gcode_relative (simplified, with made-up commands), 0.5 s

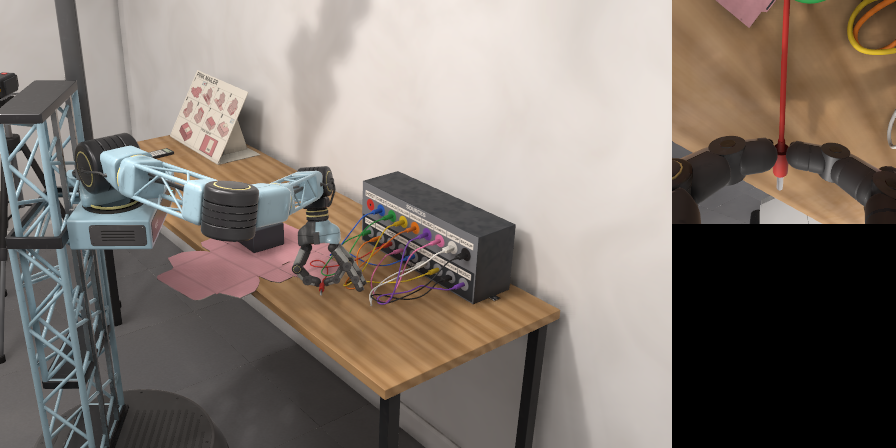R 597 -26 50, 8 -29 -95, 99 -8 10, 6, tips 0 -18 158, 30 103 173, 0 12 160, -30 99 175. Base. Camera 611 -1929 1112, 1 91 -42, 100 -1 0

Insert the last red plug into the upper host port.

G91 G1 X-0.7 Y1.9 Z13.6 A0.0 B0.0 C1.5 S0.0
M100 (index) 0.0 -6.2 1.4
M100 (ring) 0.0 -2.8 1.1
